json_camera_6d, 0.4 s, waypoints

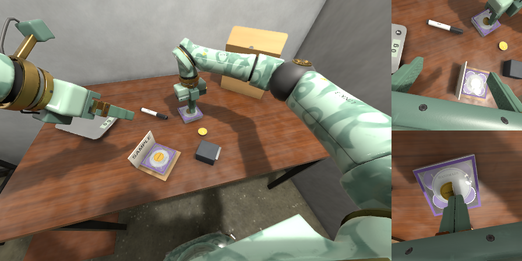R -15 -88 554, 6 66 75, 91 -34 24, 0. L -207 -51 312, 21 7 97, 93 28 -23, 104. Base. Camera 425, 0 -61 -79
{"right": {"position": [-0.015, -0.088, 0.554], "rotation": [-0.415, -0.665, 0.621, 0.908, -0.345, 0.238], "gripper": 0.000}, "left": {"position": [-0.207, -0.051, 0.312], "rotation": [0.287, -0.958, 0.008, 0.934, 0.278, -0.227], "gripper": 0.104}, "base": [0.000, 0.000, 0.000]}

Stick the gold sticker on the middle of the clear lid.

{"right": {"position": [-0.015, -0.079, 0.565], "rotation": [-0.413, -0.664, 0.623, 0.908, -0.356, 0.221], "gripper": 0.000}, "left": {"position": [-0.208, -0.051, 0.311], "rotation": [0.295, -0.956, -0.002, 0.932, 0.288, -0.219], "gripper": 0.104}, "base": [0.000, 0.000, 0.001]}
